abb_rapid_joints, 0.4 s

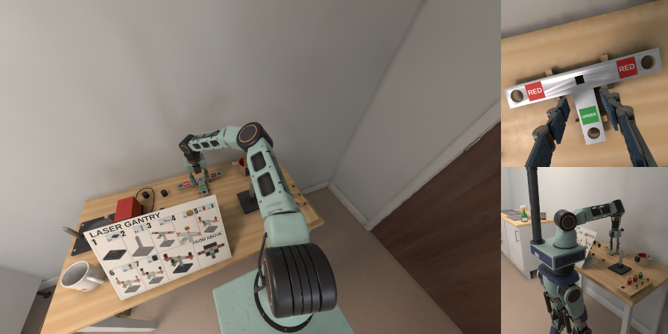R joints -164 -80 -123 68 -71 60 43, 669 134 53, 11 2 -99, 4 -100 -1, 54. Torso joints 446. Base. Camera -5 104 784, 65 -27 -71, -38 -93 0
MoveAbsJ [-164.1,-79.7,-122.6,67.8,-70.6,59.7,43.2], vmax, fine, tool0;
g_MoveTo 54.3;
Set_torso [446.0];
Set_base [0.0,0.0,0.0];

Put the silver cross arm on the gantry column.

MoveAbsJ [-164.1,-83.1,-121.5,66.6,-74.1,59.4,43.8], vmax, fine, tool0;
Set_torso [447.1];
Set_base [-0.2,0.0,0.0];
